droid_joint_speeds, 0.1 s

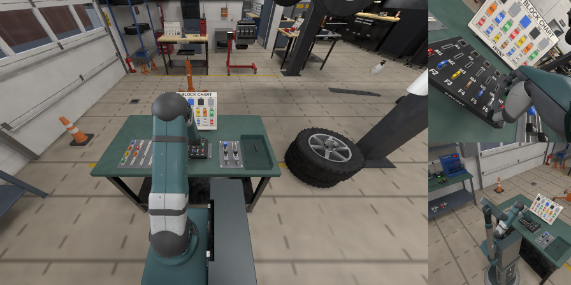R joints 91 37 116 -10 0, 61 -542 88, 0 0 -100, -3 -100 0, 21, tips 17 22 107, 17 72 108, 7 44 74. Torso joints 745. Base. Head -90 47. Camera -60 93 817, 0 -69 -73, -100 0 0

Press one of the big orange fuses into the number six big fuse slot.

[0.01, 0.00, 0.00, 0.00, -0.01, 0.78, 0.000, 0.000, 0.000, 0.000, 0.000, 0.000, 0.000, 0.000, 0.000, 0.000, 0.213, 0.000, 0.00, 0.00, 0.00]
